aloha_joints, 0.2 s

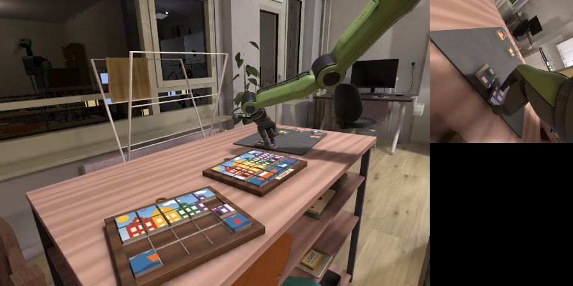R joints 20 32 47 -101 100, 332 -518 23, -27 20 -94, -61 -79 0, 24, tips 15 19 125, 15 74 126, 6 43 67, -10 41 58. Torso joints 893. Base. Camera 669 442 335, -9 -95 -29, -99 11 -5
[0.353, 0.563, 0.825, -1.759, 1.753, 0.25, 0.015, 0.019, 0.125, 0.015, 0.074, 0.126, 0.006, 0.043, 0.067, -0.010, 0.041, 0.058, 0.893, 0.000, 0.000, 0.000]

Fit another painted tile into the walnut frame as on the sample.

[0.347, 0.568, 0.850, -1.783, 1.752, 0.10, 0.016, 0.031, 0.123, 0.016, 0.061, 0.123, 0.006, 0.043, 0.064, -0.010, 0.042, 0.057, 0.893, 0.000, 0.000, 0.000]
